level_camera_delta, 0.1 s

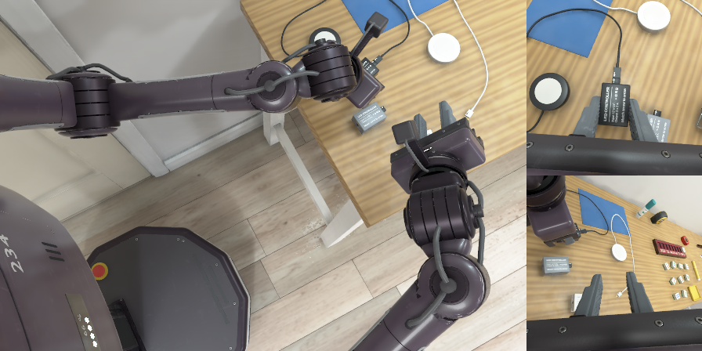R 240 690 255, 20 56 80, 73 -63 26, 30. L 160 808 376, 38 85 38, 69 2 -73, 34. Camera 860, -1 97 24, 100 1 0

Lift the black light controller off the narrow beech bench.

R500500500 L514492506506516497466
